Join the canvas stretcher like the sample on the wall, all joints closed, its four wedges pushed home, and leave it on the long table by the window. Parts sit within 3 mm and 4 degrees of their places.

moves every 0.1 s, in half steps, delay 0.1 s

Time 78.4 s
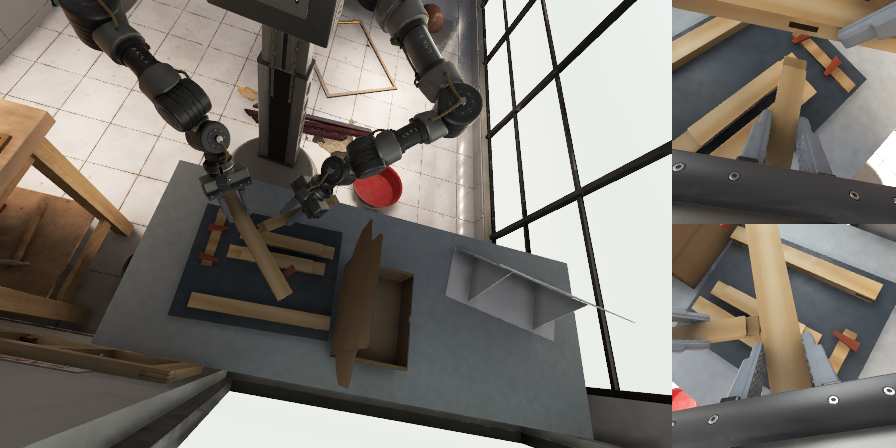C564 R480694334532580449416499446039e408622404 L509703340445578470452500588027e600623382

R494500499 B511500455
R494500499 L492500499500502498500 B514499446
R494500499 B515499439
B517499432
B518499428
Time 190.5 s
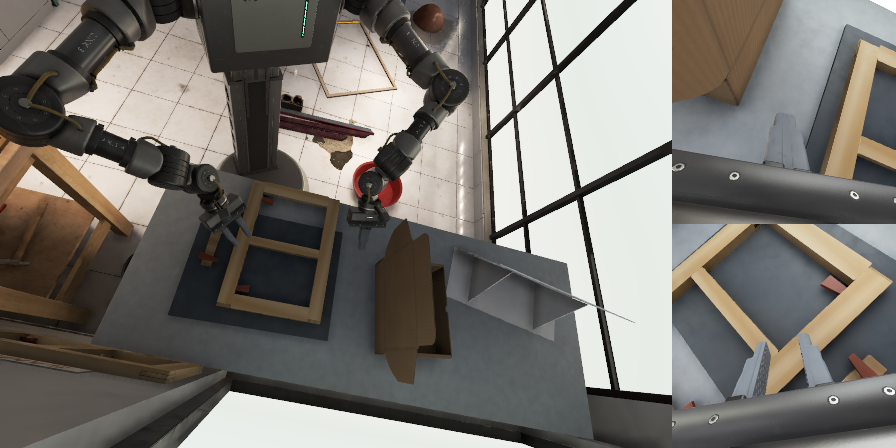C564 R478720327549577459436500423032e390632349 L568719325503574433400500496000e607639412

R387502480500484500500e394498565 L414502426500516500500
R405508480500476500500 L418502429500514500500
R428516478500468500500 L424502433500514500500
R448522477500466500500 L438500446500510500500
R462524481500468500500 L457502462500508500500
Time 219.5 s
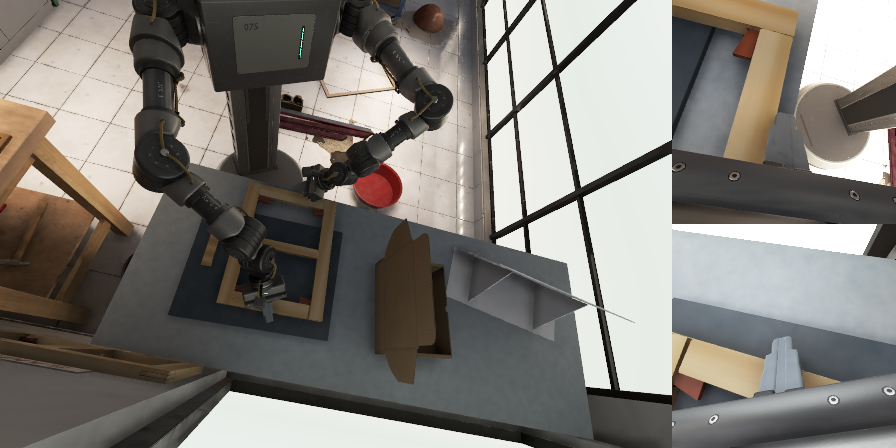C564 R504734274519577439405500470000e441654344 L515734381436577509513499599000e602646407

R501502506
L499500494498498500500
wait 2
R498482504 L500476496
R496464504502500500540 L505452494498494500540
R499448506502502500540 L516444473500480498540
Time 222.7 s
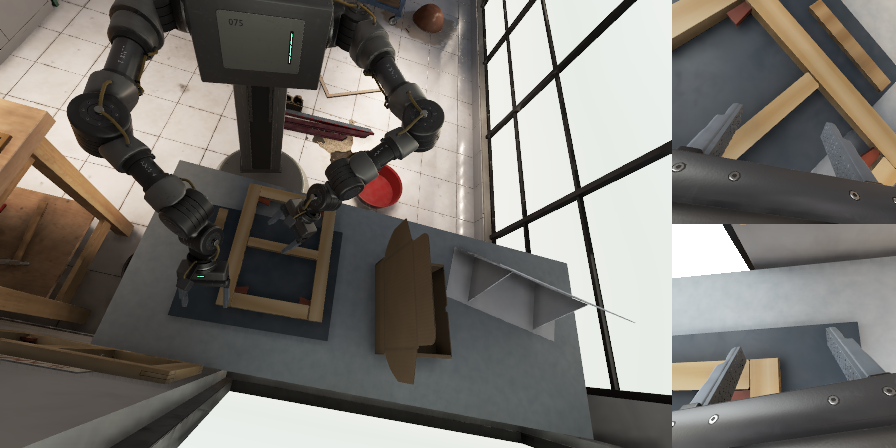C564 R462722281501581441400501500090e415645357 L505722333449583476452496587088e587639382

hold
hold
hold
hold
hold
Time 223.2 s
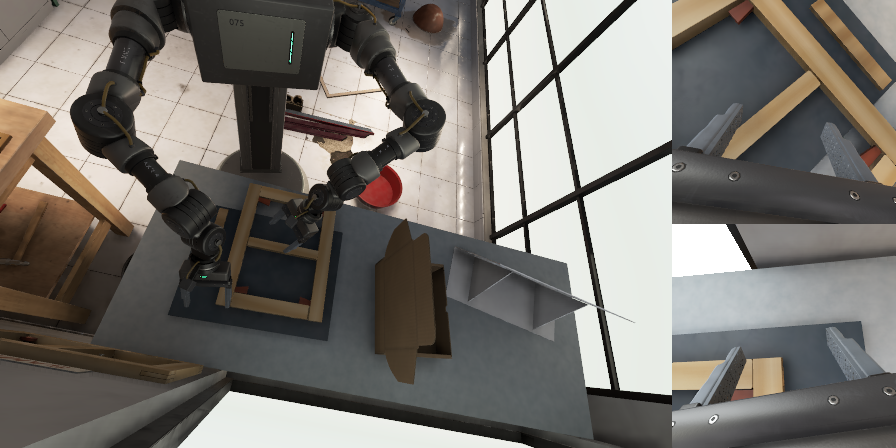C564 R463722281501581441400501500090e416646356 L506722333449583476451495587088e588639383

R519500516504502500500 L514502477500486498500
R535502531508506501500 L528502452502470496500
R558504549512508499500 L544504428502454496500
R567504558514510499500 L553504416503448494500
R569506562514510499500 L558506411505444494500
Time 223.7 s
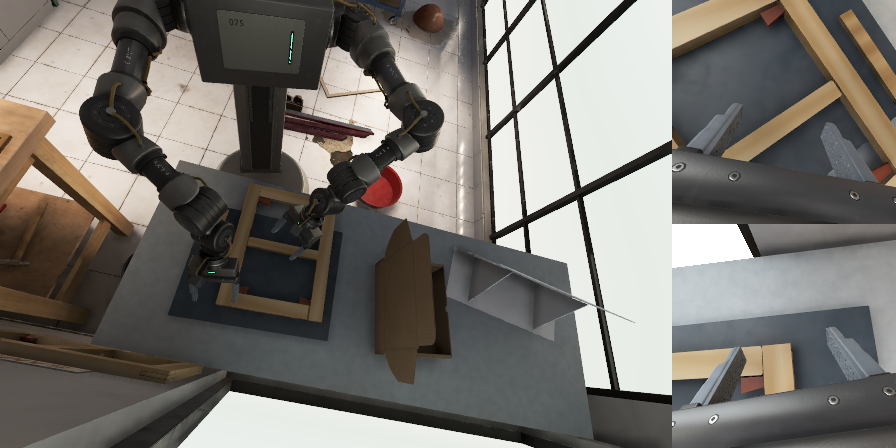C564 R469722286499583444400501503090e421646356 L511722325455584469437496578088e587639382

R555508559512510501500 L560502411505442494500
R526516546510510501500 L564502413505442494500
R499518530508510501500 L565500417503442492500
R489514515 L565500419503444492500
L561502425503448492500
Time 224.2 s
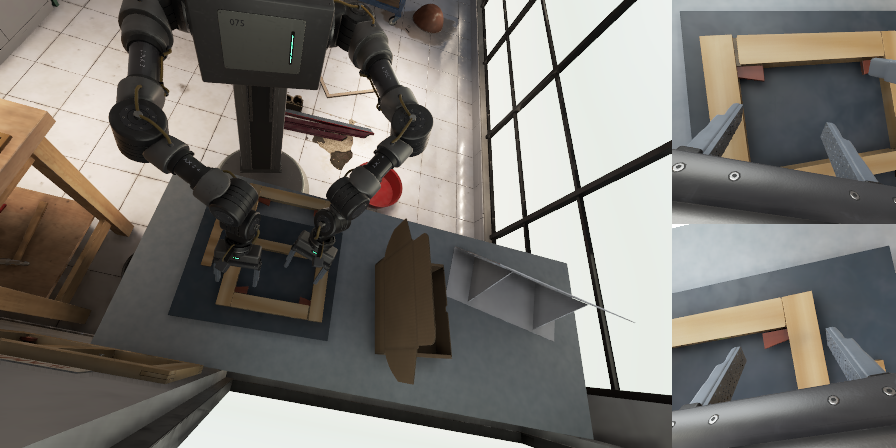C564 R479725298495588453401500511090e431647357 L526723304477587456409497541088e579641379

L543508440503460494500
L526516458502472496500
L510514479
hold
hold
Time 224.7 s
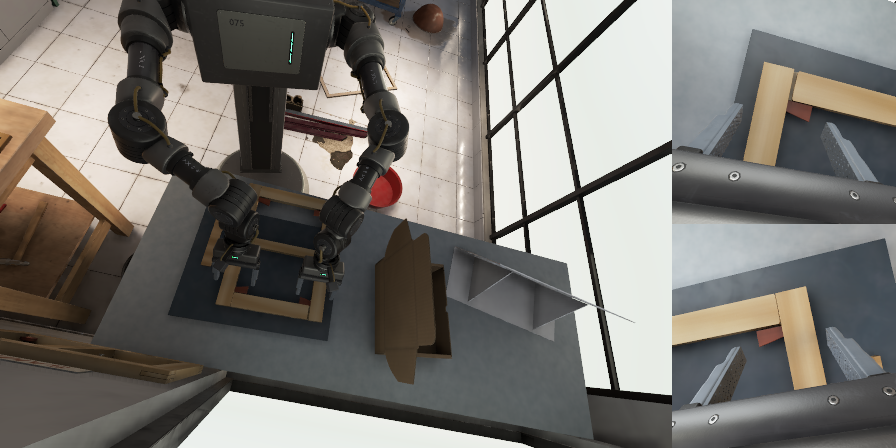C564 R478726299494588453401500512090e431647357 L535725291494589454401499512088e566644375

L500500502
hold
R498506496 L498506496
R497516486500502500500 L497516486
R496526480 L496526480
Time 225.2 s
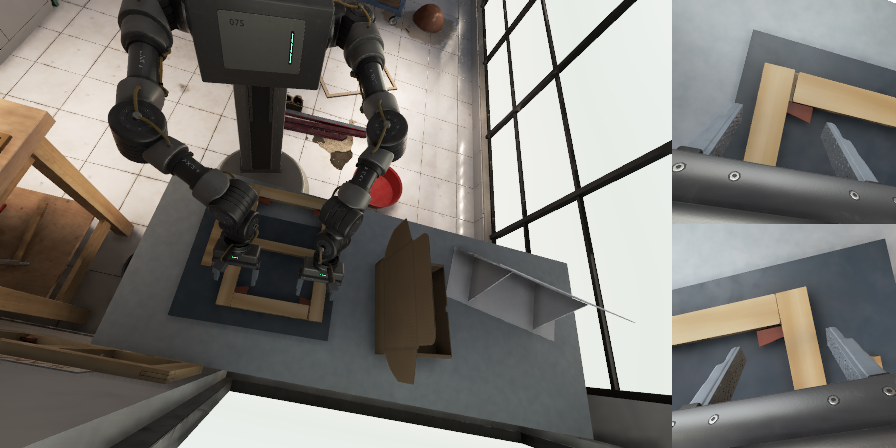C564 R478726299494588453401500512090e431648357 L535726291494588454401500512088e566645375

R498530480 L496530482498500500500
R499530488 L497530488
R500528496 L500528496
R498520500 L500520498
R498512500 L502512500
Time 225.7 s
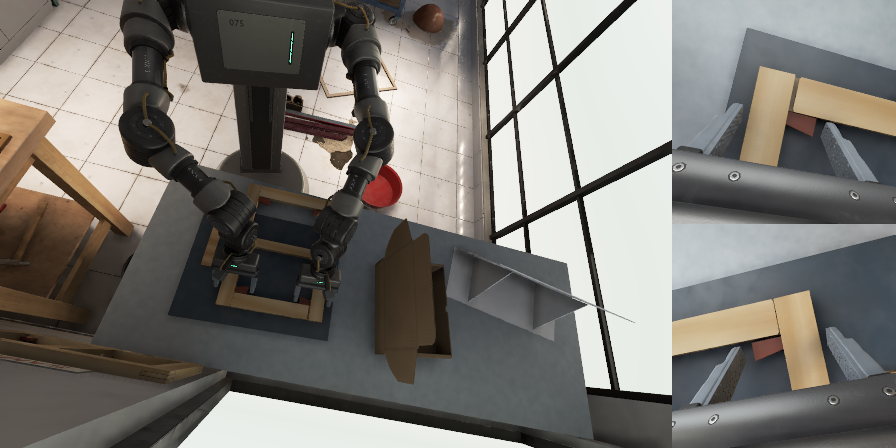C564 R478732295494588454401500513090e433652358 L534732287494588453401500512088e560651374

R498506500500500500460 L500506500500500500460
R500504500500500500460 L500502500500500500460
R500502502500500500460 L500502500500500500460
R500500502500500500460 L500500502500500500460
R500500500500500500460 L500500500500500500460
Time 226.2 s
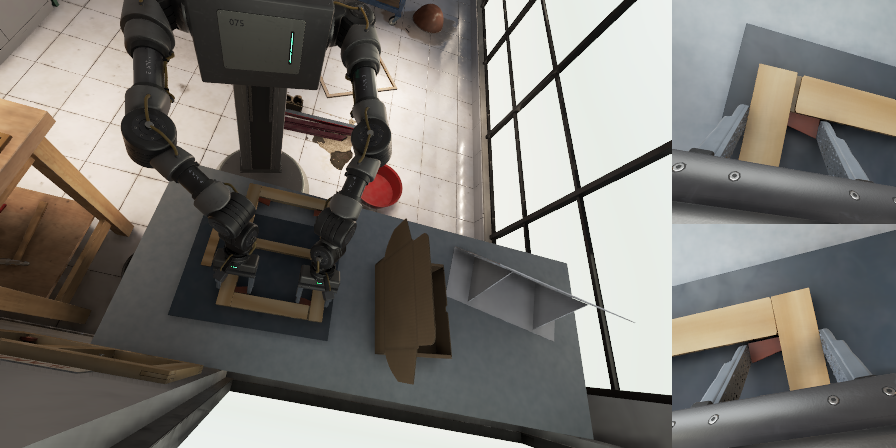C564 R478735295494588453401500513070e433653358 L535735287494588453401500512072e559652374

R504500500500500498460 L496500500500500500460
R504500498500500498460 L496500502500500500460
R502500496500500498460 L496500504500500500460
L495500506
hold
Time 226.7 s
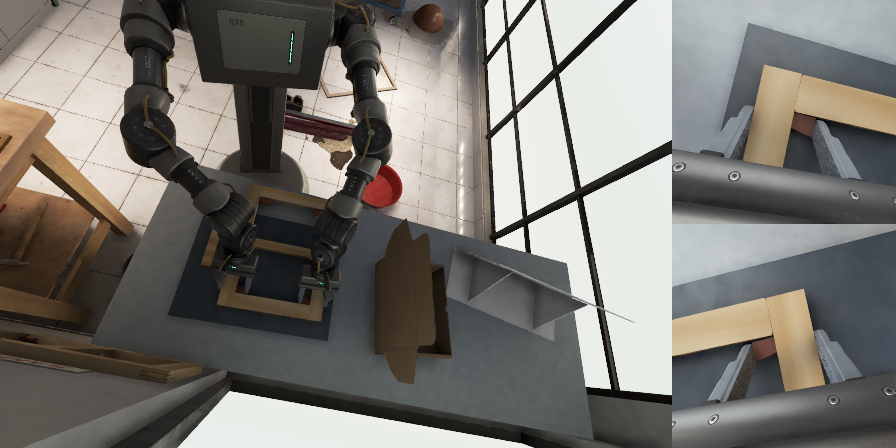C564 R477735295494588454401500513065e433653358 L535735287495588453401500512065e560652374

hold
hold
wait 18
R504500498500500500511 L496500502500500500511
hold
hold
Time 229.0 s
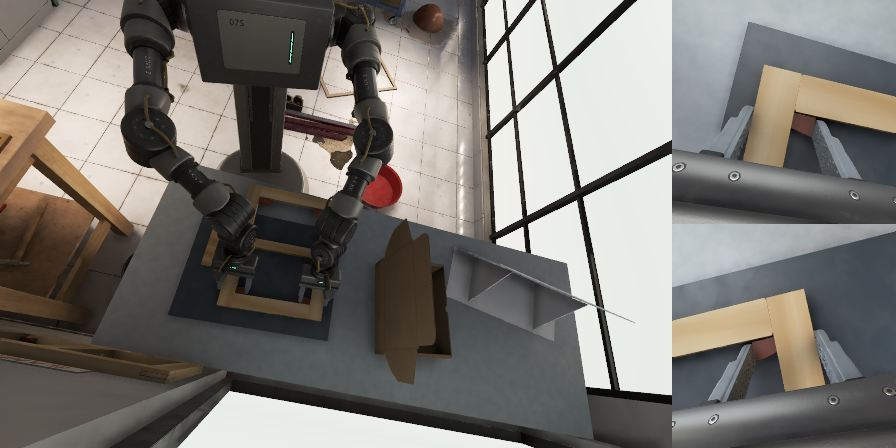C564 R477735295493588454401499513065e433653358 L535735288495588453401501512072e560652374

hold
R500494500 L502494500
R500472500 L502472500
R499450506500500500515 L502452504500500500510
R502442524 L502444524
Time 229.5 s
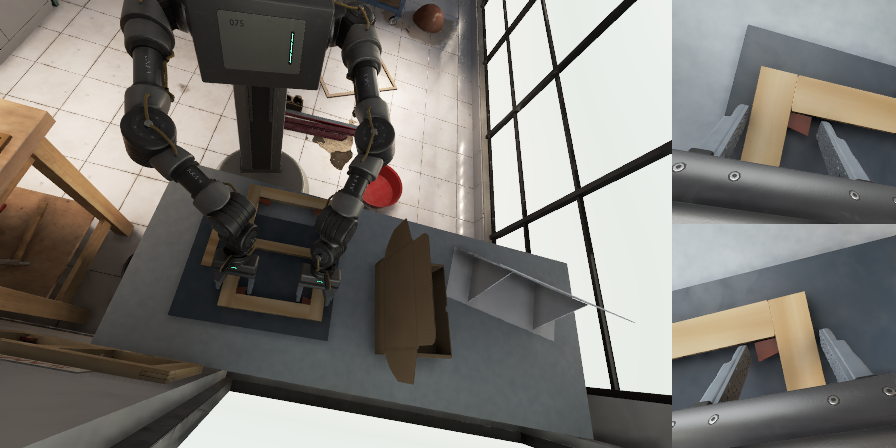C564 R478732295494588454401500513083e434652358 L535732288495588453401501512083e561651374

R506452549 L504452549502500500500
R513470579502500498500e480466496 L511468581504500500500e585454519
R517486602504500498500e490454497 L515486602e590462526
R518496616e506446501 L516498616504500500500
R518500618504500500500e524442504 L516500618506500501500
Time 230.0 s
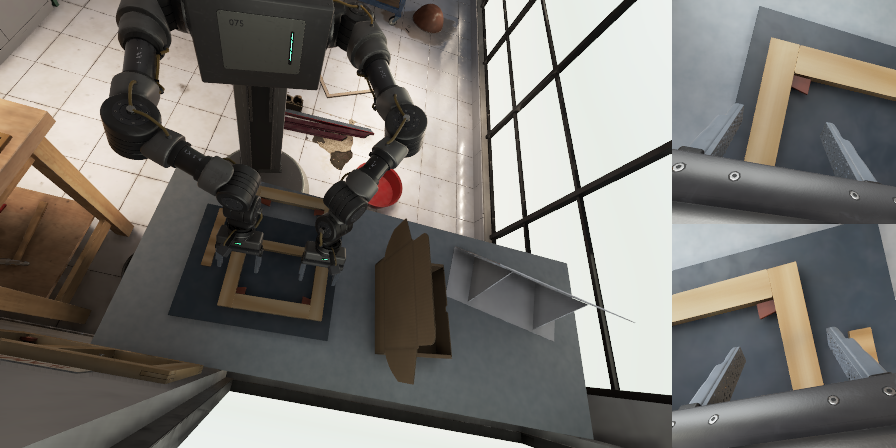C564 R480724308495589454401501513091e429643357 L536724301495589454401500512086e576640378

R516500618506500501500e535434509 L514500618
R514500618506500501500e547430514 L514500618506500499500
R516500618506500501500e555438519 L514502618
R516500620506500501500e564444524 L514500618506502501500
R516500620506500501500e564462524 L514500618506502501500
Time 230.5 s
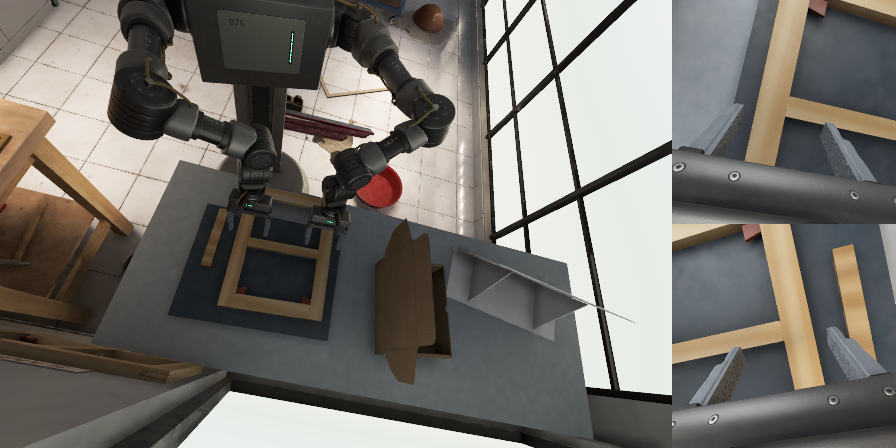C564 R484723339495590457401501513091e437628359 L540724332495590457401501512086e593636385

R516498616506500501500e568462528 L514500616
R516500612506500501500e573470532 L512502613504500498500
R513504604e570482530 L513504604506500499500
R511514579504500500500e552502521 L509512577
R506520549 L506520549
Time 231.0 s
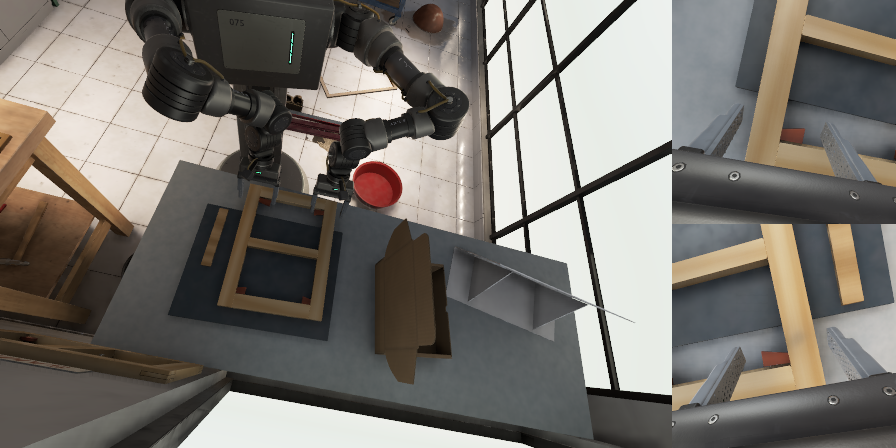C564 R488723366495592460401500513091e453620366 L543723358495592460401500513086e602634391

R502516518 L502520522
R500508504
hold
L498498500
hold
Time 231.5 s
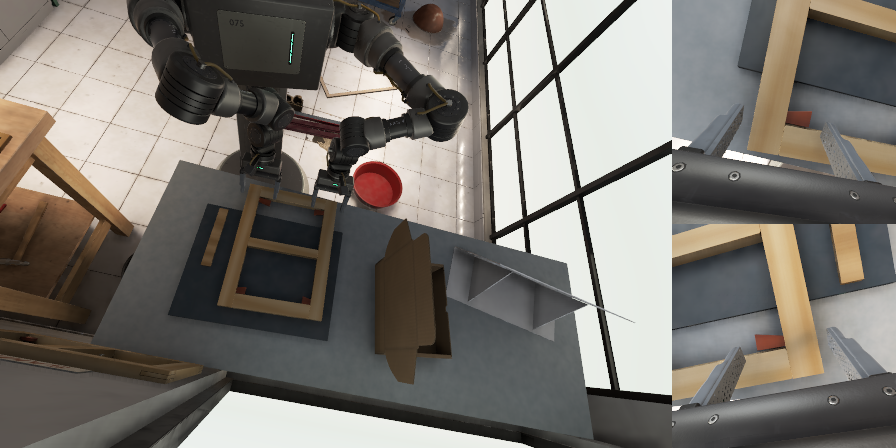C564 R488726369495592461401500513091e458622368 L544726363495592461401500513086e603636391

hold
hold
L500500498
hold
hold
R500502498 L500502498
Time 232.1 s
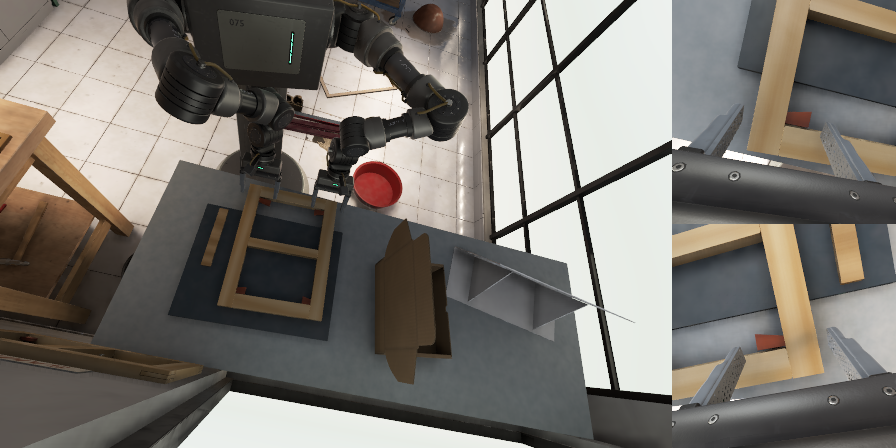C564 R488726370495592461401500513091e458622367 L544726362495592461401500513086e602636391

R499516488 L499518488
R498534480 L498534480
R498542482 L498542482
R499540492 L499538492
R500526500 L498526500
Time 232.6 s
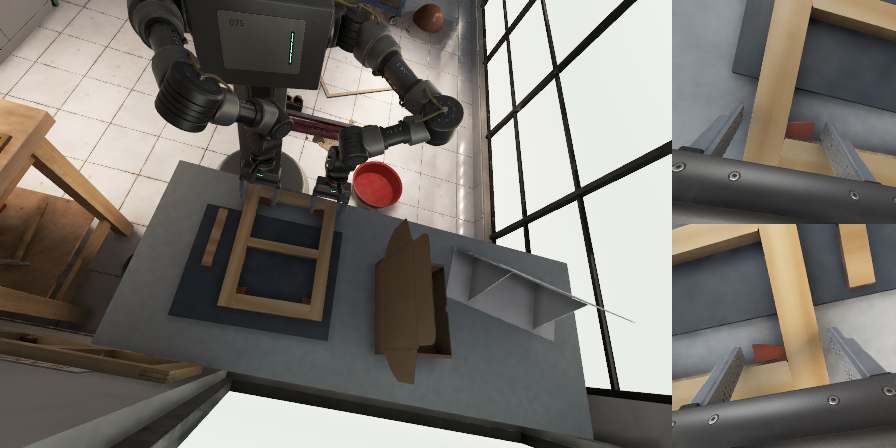C564 R488732366495592461401500513091e457627366 L544732359495592461401500513086e602640391

R500512502500500500460 L500512502500500500460
R498504502500500500460 L500504502500498500460
R494502501500500500460 L502502500500498500460
R494502501500500500460 L502502500500500500460
R500502500500500498460 L498502500500500502460
